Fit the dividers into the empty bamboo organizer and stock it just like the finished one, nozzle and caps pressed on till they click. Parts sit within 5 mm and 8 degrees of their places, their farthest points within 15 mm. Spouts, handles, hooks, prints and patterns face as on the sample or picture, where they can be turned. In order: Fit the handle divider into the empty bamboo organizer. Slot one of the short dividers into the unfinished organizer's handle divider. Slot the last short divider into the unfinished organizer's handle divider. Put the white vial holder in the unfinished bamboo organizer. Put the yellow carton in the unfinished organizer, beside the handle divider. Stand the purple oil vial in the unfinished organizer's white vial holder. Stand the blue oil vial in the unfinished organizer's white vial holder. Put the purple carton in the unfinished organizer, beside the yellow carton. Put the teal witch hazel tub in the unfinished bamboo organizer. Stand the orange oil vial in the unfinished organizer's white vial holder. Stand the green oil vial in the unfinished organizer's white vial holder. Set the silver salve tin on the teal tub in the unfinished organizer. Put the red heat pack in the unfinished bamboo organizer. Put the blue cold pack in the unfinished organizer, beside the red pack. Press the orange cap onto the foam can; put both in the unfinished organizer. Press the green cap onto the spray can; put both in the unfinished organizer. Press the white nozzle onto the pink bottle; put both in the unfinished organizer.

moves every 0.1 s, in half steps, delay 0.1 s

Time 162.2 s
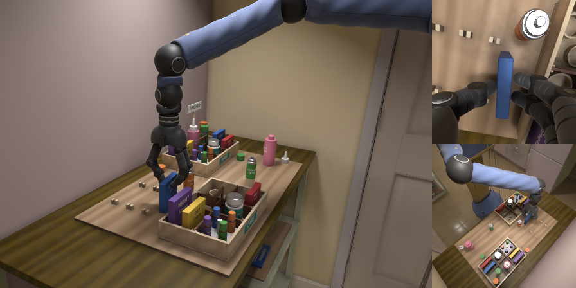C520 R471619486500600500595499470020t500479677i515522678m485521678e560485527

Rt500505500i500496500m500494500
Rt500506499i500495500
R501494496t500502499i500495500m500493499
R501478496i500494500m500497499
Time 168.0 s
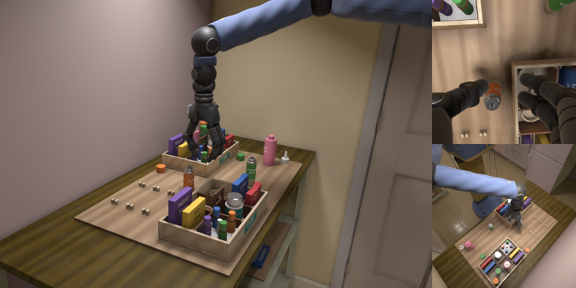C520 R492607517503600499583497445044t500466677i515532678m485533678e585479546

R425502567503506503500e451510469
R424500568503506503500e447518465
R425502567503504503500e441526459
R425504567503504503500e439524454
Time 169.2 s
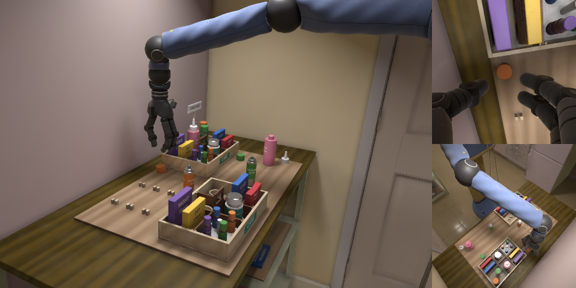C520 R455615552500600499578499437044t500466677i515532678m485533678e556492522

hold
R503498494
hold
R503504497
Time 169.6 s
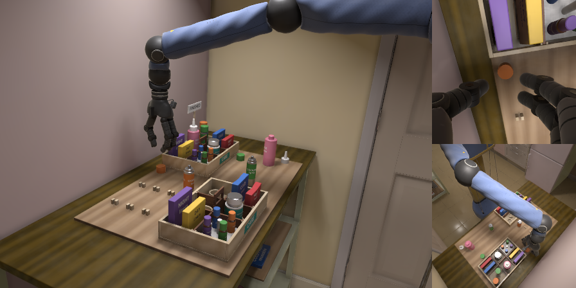C520 R454615551500600500578500437044t500466677i515532678m485533678e556492523

R504516499
R503534497
R501552496
R501560496
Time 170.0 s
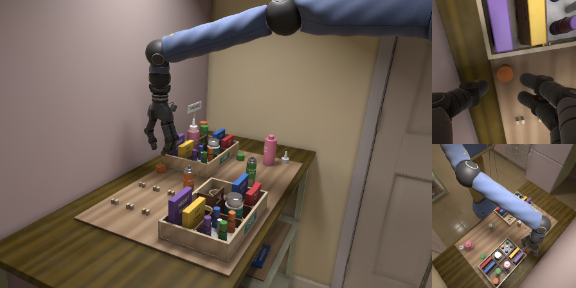C520 R455619551500600500578500437044t500466677i515532678m485533678e555495522

R503560497
R503548497
R504534496
R504516496
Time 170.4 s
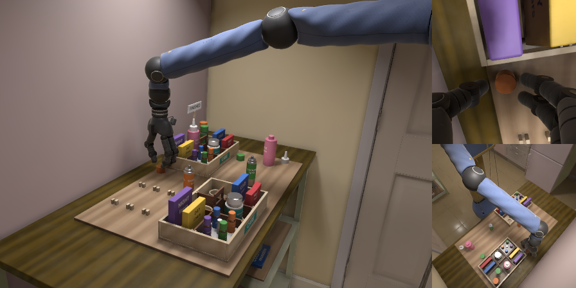C520 R454634551500600500578499437044t500466677i515532678m485533678e552506518

R504506496
hold
hold
hold
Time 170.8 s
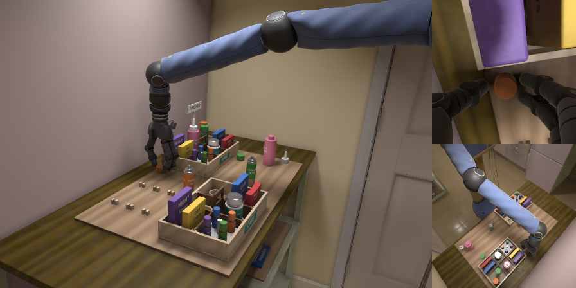C520 R455636551500600500578500437044t500466677i515532678m485533678e552506518

hold
hold
R504496496
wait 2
R504498496t500505500i500496500m500496500
R504502496i500495500m500495500
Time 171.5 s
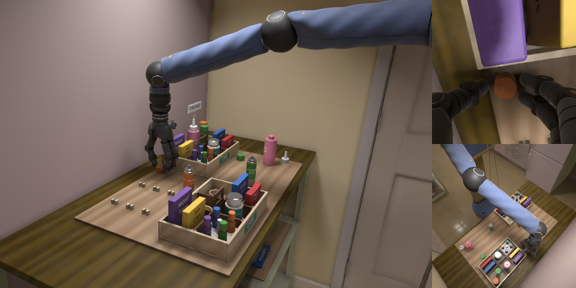C520 R455636551500600500578500437044t500466677i515532678m485533678e553506518

R503502497t500505500i500495500
R503500497t500505500i500495500m500495500
R503498497t500505500i500495500m500495500
Rt500505500i500495500m500495500
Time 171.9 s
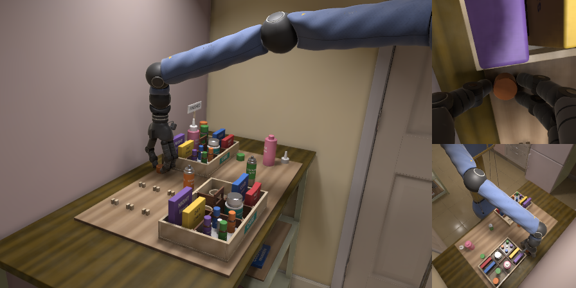C520 R455637551500600500578500437032t500472677i515527678m485527678e552507518

Rt500505500i500495500m500495500
Rt500507498i500495499m500496499
Rt500521491i500485494m500485494
Rt500533483i500475489m500475489
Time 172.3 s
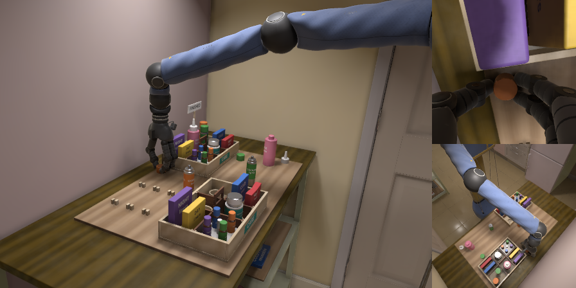C520 R455637551500600500578500437027t500475677i515524679m485524678e552507518

R504494496t500536481i500471487m500472488
R504480496m500472488
R503462497
R503438497
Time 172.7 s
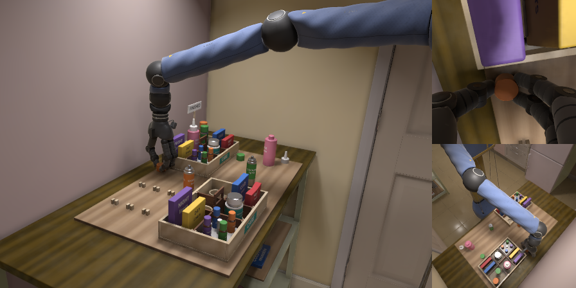C520 R455634551500600500578500437023t500478675i515523678m485523677e553506518

R504418496
R506404494
R509404486e504444507
R526424461e524444524
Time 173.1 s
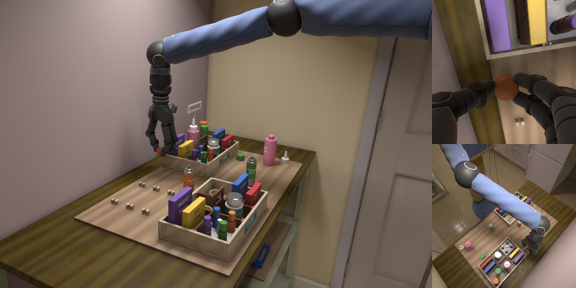C520 R455617551500600500578501437023t500478675i515523678m485523677e557494523

R544450433
R555470419
R555476416
R555480413
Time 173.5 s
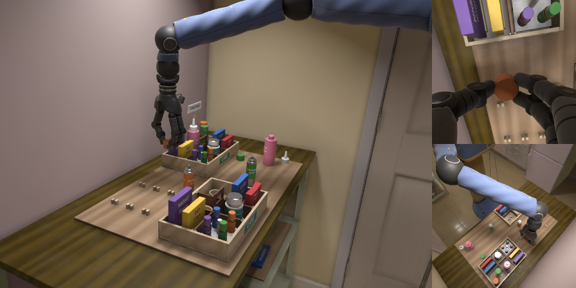C520 R466606535499600501578501437023t500478675i515523678m485523677e570481535

R554482412
R555486410e527490519
R554490412
R550496419
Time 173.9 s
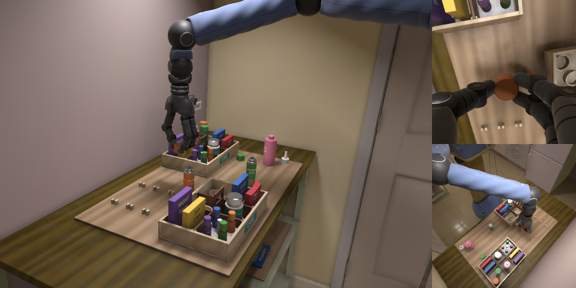C520 R476603518499600501578501437023t500478675i515523678m485523677e576478540

R545502429
R532510450
R518514469
R507510485
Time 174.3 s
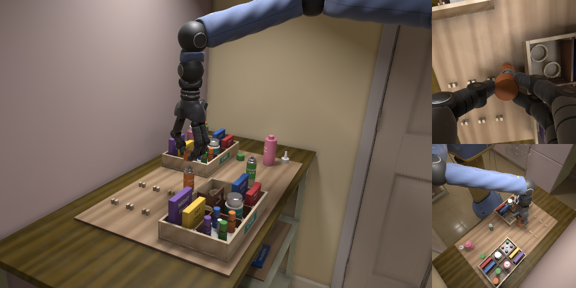C520 R485605505500600501578501437023t500478675i515523678m485523677e579479542

hold
hold
hold
R501508499
